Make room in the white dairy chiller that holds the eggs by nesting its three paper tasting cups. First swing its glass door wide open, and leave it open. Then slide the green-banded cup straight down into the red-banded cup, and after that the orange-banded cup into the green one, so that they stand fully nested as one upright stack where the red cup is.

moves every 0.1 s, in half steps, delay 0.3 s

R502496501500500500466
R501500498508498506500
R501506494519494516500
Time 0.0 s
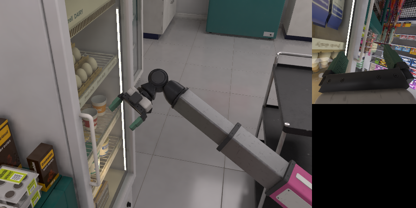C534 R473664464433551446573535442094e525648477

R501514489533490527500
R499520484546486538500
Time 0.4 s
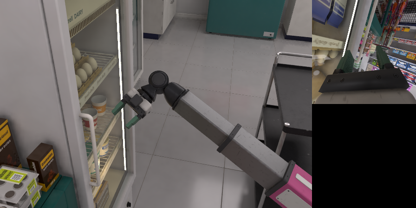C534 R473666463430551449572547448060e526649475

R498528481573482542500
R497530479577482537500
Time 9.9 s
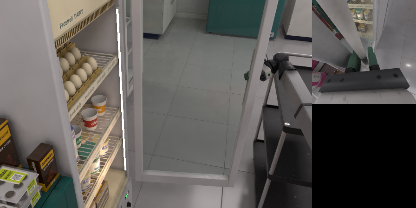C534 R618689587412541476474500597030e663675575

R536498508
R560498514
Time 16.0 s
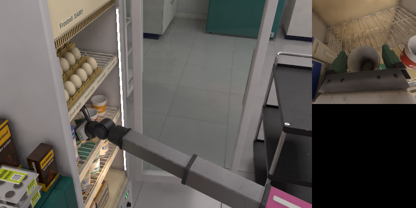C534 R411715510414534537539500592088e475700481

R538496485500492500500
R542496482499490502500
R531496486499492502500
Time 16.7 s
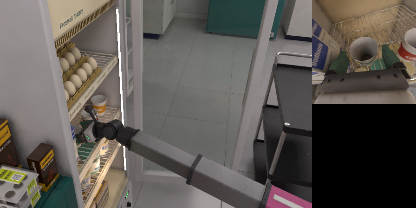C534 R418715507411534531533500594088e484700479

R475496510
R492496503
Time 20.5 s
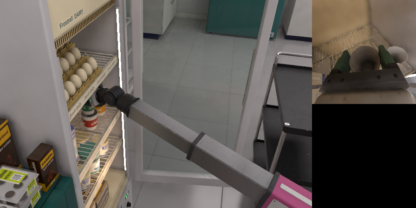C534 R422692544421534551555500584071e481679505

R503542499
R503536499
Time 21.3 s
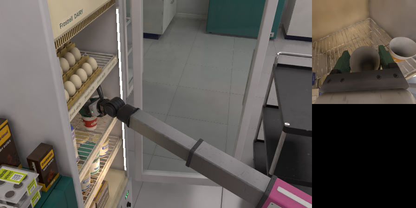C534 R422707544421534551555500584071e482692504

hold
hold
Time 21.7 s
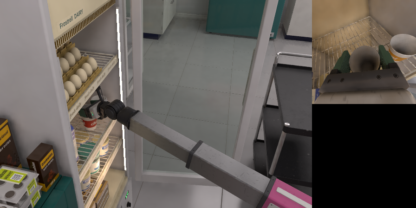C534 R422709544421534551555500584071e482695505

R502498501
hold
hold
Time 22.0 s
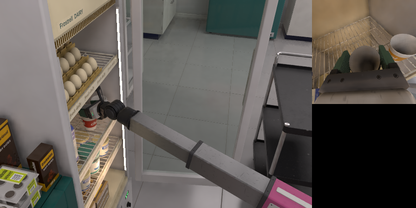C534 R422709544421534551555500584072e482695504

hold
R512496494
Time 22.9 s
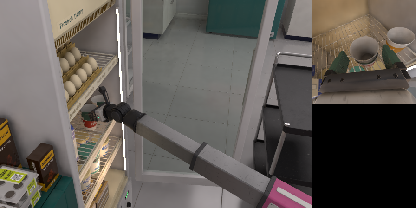C534 R431709538421534551555500584088e491695499

R548514574500510500500
R533512574500508500500
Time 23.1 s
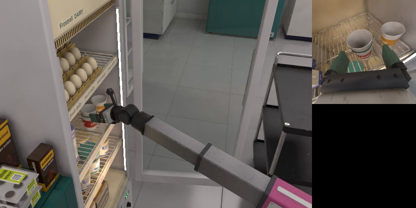C534 R440710537422534553556500583088e499696497

R512510563500506500500
R492506549
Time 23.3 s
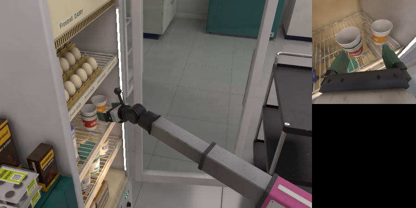C534 R447711543423534555558500581088e505697501

R483502530
R489500513
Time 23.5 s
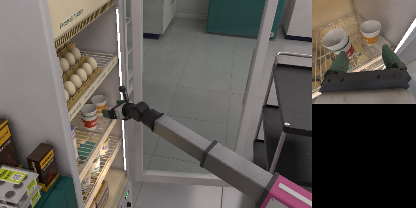C534 R451713551425534557561500580088e507699508

R498498504
R502496501
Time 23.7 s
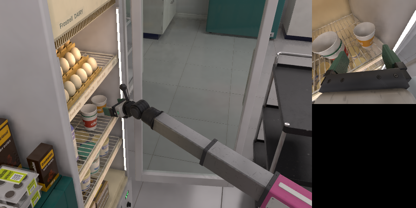C534 R450714557426534558562500579088e506700512

hold
hold
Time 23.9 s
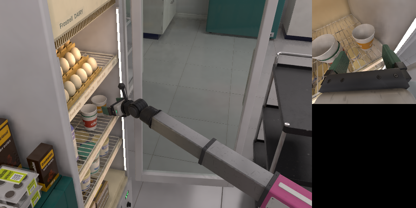C534 R449714558426534558562500579088e504700514

R485496513
R469498527
R458498535
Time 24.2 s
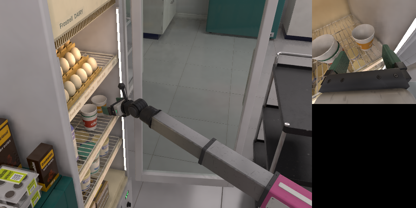C534 R449714559426534558562500579088e504700514

R455498538
R452496539
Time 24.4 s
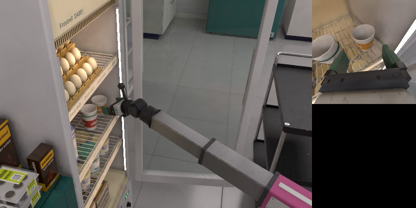C534 R447714559426534558562500579088e503700515

R454496540
R461496535
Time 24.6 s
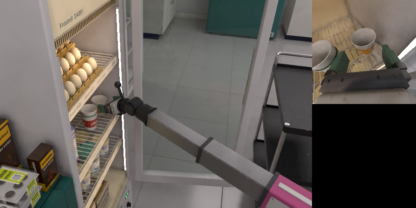C534 R443715563426534558562500579088e498700519

R468496529
R481496517
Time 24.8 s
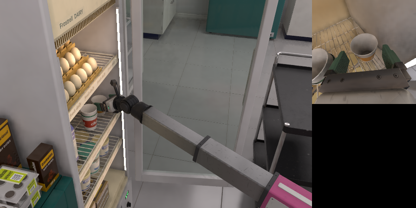C534 R437715568426534558562500579088e493700523

hold
R500496500
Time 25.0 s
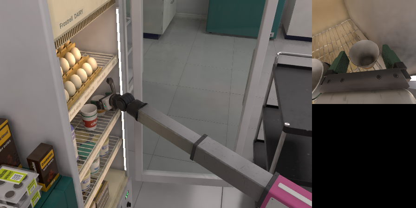C534 R433715571426534558562500579088e488700527

hold
hold
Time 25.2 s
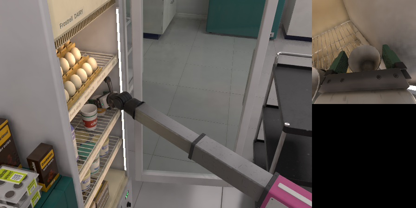C534 R430715574426534558562500579088e485700530

hold
R502496501500500500482
hold
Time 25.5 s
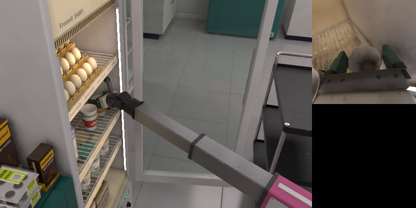C534 R430715574426534558562500579088e485700530

hold
hold
R504484497501500503500
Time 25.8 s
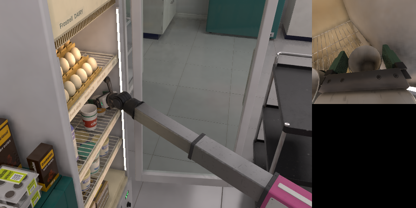C534 R429715574426534558562500579079e485700530

R507462495505498507500
R511436487509496513500
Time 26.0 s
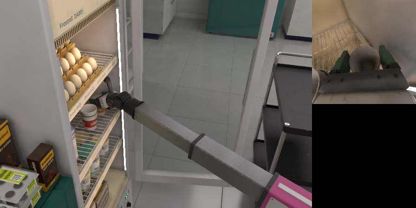C534 R429715574426534558562500579073e485700530

R513414482512492517500
R512402475513492520500
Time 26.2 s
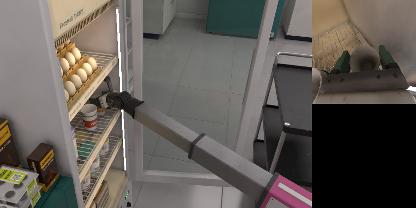C534 R430714574426533558562500579072e485699529

R510398469513492520500
R505412453512494517500
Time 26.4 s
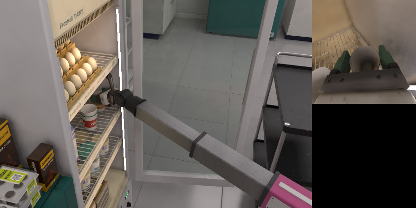C534 R430708573424528558561500580072e487696528

R498438435508496511500
R491464418504496506500
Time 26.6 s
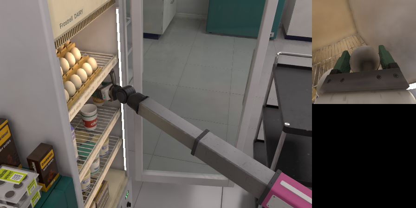C534 R432694569419518557557500582072e490690526

R487484412
R485496415
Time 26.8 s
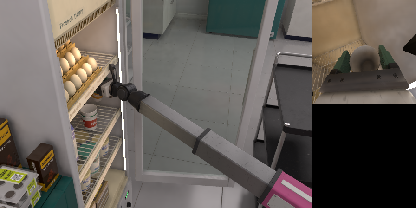C534 R432686563417511555556500583072e492685522

R489498435
R494498457
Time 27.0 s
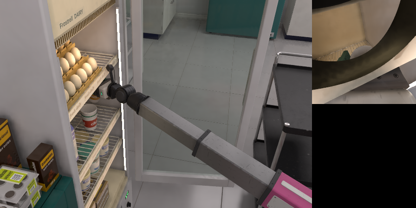C534 R430683554417509554555500584072e491682514

R498496481
hold
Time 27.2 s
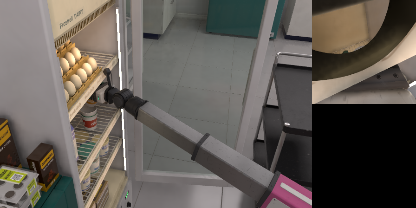C534 R429683547417509554555500584072e490682506

R501496498
hold
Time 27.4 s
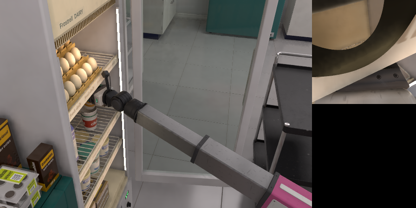C534 R428683541417509554555500584072e489683501

hold
hold
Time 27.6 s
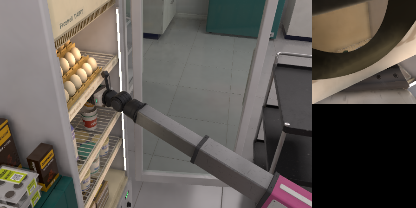C534 R428683541417509554555500584072e489683500

hold
hold
R503498504
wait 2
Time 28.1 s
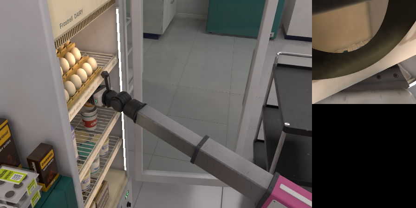C534 R427683541416509554555500584072e489683500

hold
R498506504496500494500
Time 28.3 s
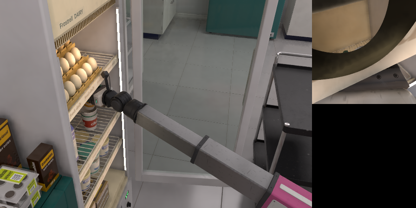C534 R428684541417509554555500584072e489683500

R494518508493500488500
R489526510490500484500
R489530510489500481500
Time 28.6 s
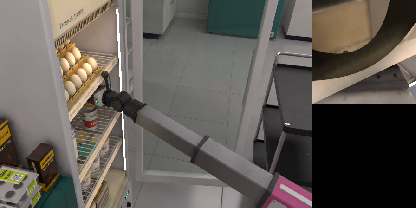C534 R428684541417509554555500584072e489683500

R489532508487500480500
R492534507488500483500
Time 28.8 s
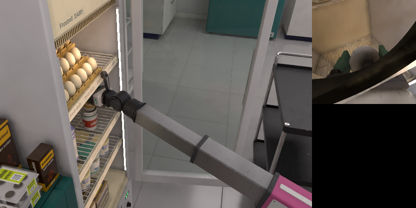C534 R427686542417514554555500584072e488682501

R493536505493500488500
R496536505495500493500
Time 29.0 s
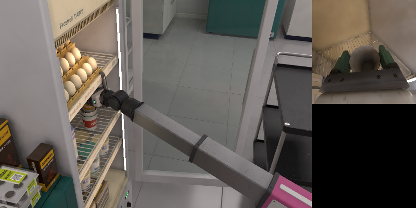C534 R425690543418522553555500584072e486682503

R501534503
R504530502
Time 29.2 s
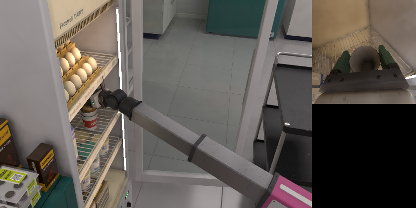C534 R424694544420530552555500584072e484682504

R503518499
R503508499
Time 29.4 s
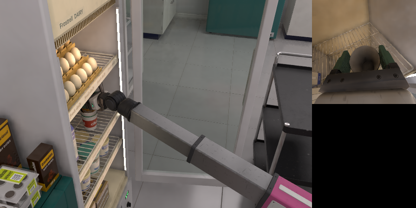C534 R423698544421534551555500584072e482685505

R502504501
hold
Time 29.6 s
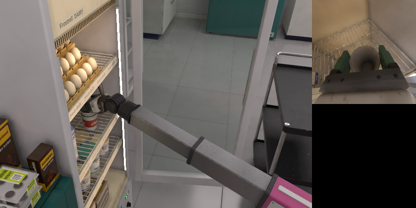C534 R423701544421534551555500584072e483688505

hold
hold
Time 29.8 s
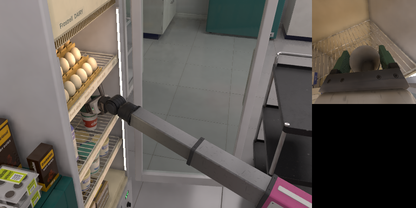C534 R423703544421533551555500584072e483689505

R502496501
hold
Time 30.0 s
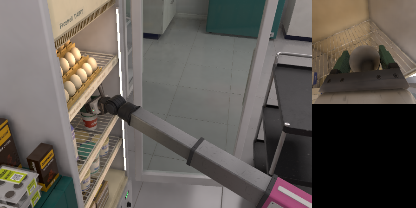C534 R423703544421533551555500584072e482689505

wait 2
R502496501500500500515
hold
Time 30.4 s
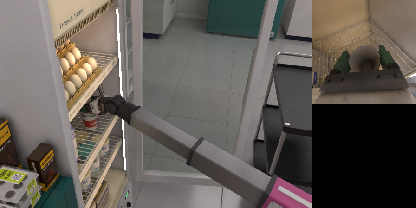C534 R423703544421534551555500584073e482689505

hold
hold
R504496500
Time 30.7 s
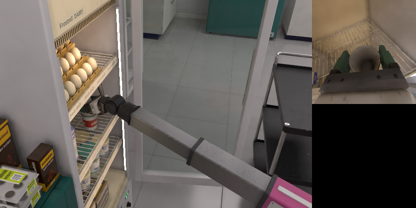C534 R423703544421534551555500584073e482689505

R520498490
R541500475
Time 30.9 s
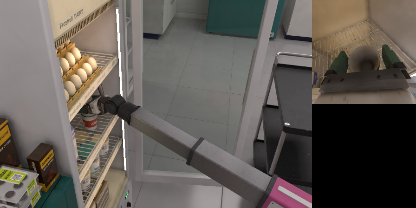C534 R423703544421534551555500584088e482689505

R564498460
R583496449
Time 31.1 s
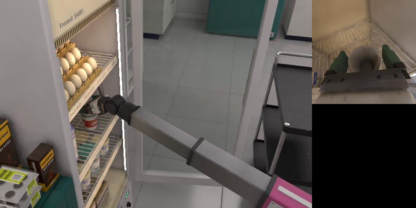C534 R424703544421534551555500584088e483689505

R591496444
R592498442
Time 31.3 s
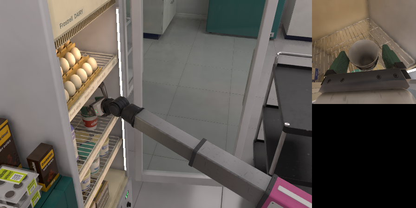C534 R429703540421534551555500584088e486690502

R592496442
R590496443
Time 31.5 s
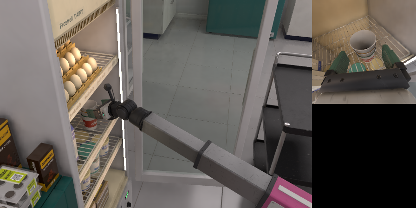C534 R438703534421534551555500584088e495690497

R573496455
R553498468
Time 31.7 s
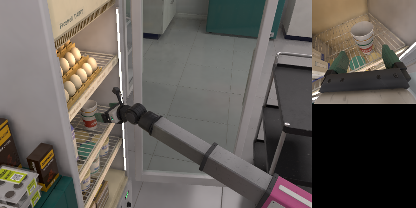C534 R448704528421534551555500584088e505690490

R531498482
R514498494
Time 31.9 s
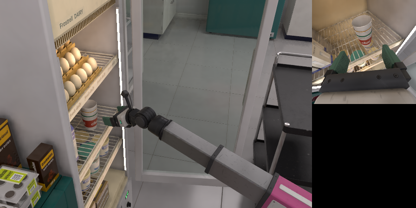C534 R455703523421534551555500584088e515690484

hold
R502496501
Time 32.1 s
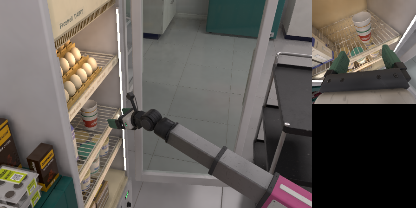C534 R462703518421534551555500584088e521691480

hold
hold
